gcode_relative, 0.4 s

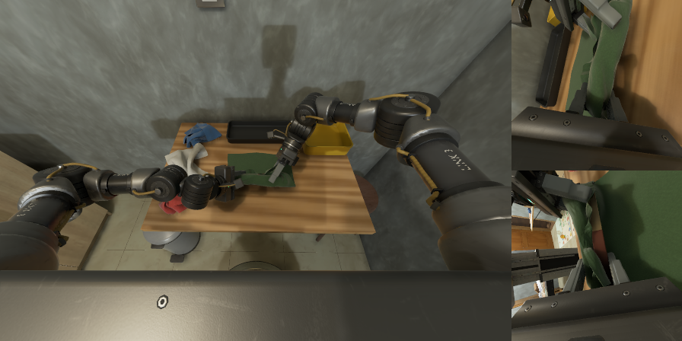R 468 -59 61, -61 51 -61, 71 0 -71, 40. L 468 51 58, 60 -51 -62, -71 2 -71, 32. Base. Head 0 55. Camera 122 0 601, 57 0 -82, 0 -100 0

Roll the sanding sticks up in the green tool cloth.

T1 G91 G1 X0.0 Y0.0 Z0.0 A0.0 B0.0 C0.0 S30.8
T2 G91 G1 X0.0 Y0.0 Z0.0 A0.0 B0.0 C0.0 S22.5
